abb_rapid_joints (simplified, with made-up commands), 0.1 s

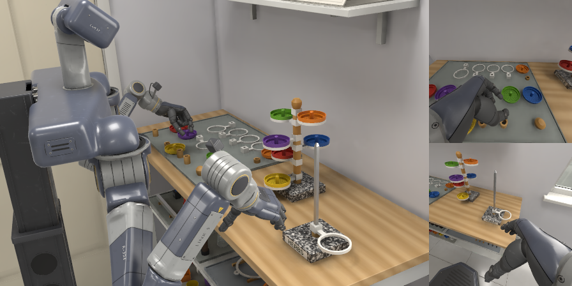R joints 94 54 -48 121 96 -104 22, 322 -291 1072, -13 47 -87, 99 12 -8, 96, tips 15 -12 123, 21 106 124, 4 106 125, -13 107 122, -28 104 102. L joints 92 48 -39 81 74 -87 1, 407 529 992, 26 -54 -80, -90 -43 0, 14, tips 15 -27 124, 15 -67 126, 6 -43 74, -10 -40 66, -21 -39 59. Torso joints 586. Base. Camera -9 -1158 1631, 27 89 -37, 94 -32 -7
T_ROB_R: MoveAbsJ [93.9,54.5,-48.1,120.6,95.6,-103.7,21.8], v10, fine, tool0;
T_ROB_R: g_MoveTo 96.0;
T_ROB_R: Set_thumb [15.0,-12.1,123.1];
T_ROB_R: Set_index [21.1,105.7,124.2];
T_ROB_R: Set_middle [4.0,106.3,125.3];
T_ROB_R: Set_ring [-12.5,106.7,121.6];
T_ROB_R: Set_little [-28.2,104.4,102.2];
T_ROB_L: MoveAbsJ [91.6,48.0,-39.0,80.9,73.9,-87.5,0.8], v10, fine, tool0;
T_ROB_L: g_MoveTo 13.5;
T_ROB_L: Set_thumb [15.0,-26.6,124.4];
T_ROB_L: Set_index [15.1,-67.2,125.7];
T_ROB_L: Set_middle [5.8,-43.1,74.4];
T_ROB_L: Set_ring [-9.8,-40.0,66.1];
T_ROB_L: Set_little [-21.0,-38.7,59.5];
Set_torso [586.4];
Set_base [0.0,0.0,0.0];

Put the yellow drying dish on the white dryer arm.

T_ROB_R: MoveAbsJ [93.9,54.5,-48.2,120.5,95.5,-103.6,21.8], v10, fine, tool0;
T_ROB_R: Set_thumb [14.9,-12.0,123.1];
T_ROB_L: MoveAbsJ [91.9,50.2,-36.9,71.0,73.8,-85.5,-5.5], v400, fine, tool0;
T_ROB_L: g_MoveTo 12.1;
T_ROB_L: Set_thumb [14.8,-27.3,124.4];
T_ROB_L: Set_index [14.9,-66.0,124.9];
T_ROB_L: Set_middle [5.7,-43.2,74.6];
T_ROB_L: Set_ring [-9.9,-39.9,66.2];
T_ROB_L: Set_little [-20.7,-38.6,59.4];
Set_base [0.0,0.1,0.0];
